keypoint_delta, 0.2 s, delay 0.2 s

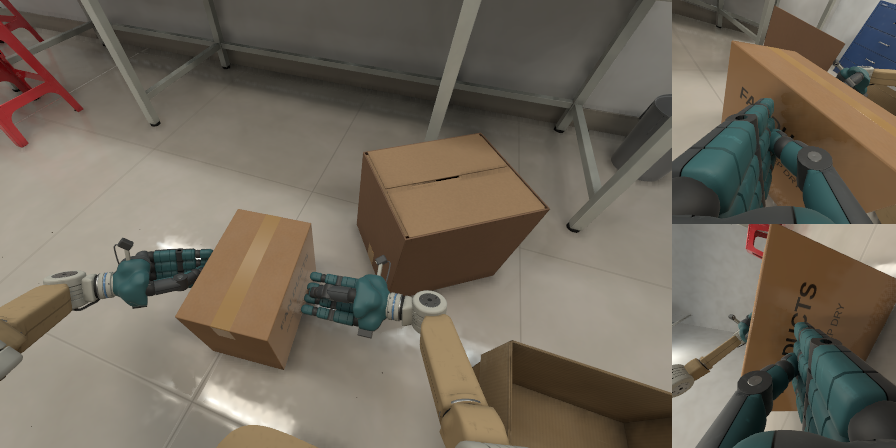R -47 688 324, -94 21 28, 27 94 18, 0, tips 0 13 180, 43 25 197, 14 25 197, -14 25 197, -43 25 197. L -351 692 376, 90 29 31, 41 -40 -82, 0, tips 0 -13 179, 43 -24 197, 14 -24 197, -14 -24 197, -43 -24 197. Head 20 52. Camera 899, 0 79 61, 100 0 0

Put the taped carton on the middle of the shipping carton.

R459501508499497501499497501t500530478i500490498m500491499r500491499l500490498 L528501494501498498501499498t500474480i500508499m500509499r500509499l500510498
